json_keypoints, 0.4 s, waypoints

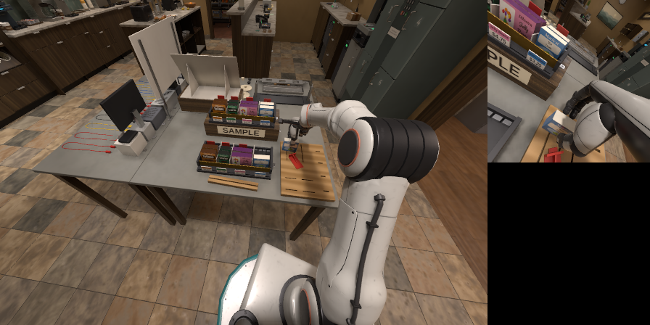R 742 222 77, -1 0 -100, 97 23 -1, 45, tips 21 34 177, 33 99 178, 9 100 178, -14 57 93, -31 56 84. Base. Camera 12 189 712, 58 26 -77, 41 -91 0
{"arm": {"points": [743.4, 222.1, 196.9, 710.4, 214.7, 77.3, 773.3, 229.3, 76.5], "thumb": [21.4, 33.5, 176.9], "index": [33.5, 99.4, 177.8], "middle": [9.4, 99.5, 177.8], "ring": [-14.3, 57.3, 93.5], "little": [-30.7, 55.7, 84.4]}, "base": [0.0, 0.0, 0.000]}

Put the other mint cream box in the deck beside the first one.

{"arm": {"points": [743.1, 221.8, 197.2, 715.0, 215.4, 77.5, 768.6, 228.0, 76.9], "thumb": [21.4, 40.5, 176.9], "index": [33.5, 95.4, 177.8], "middle": [9.4, 94.5, 177.8], "ring": [-14.4, 58.0, 92.9], "little": [-29.7, 55.8, 83.9]}}
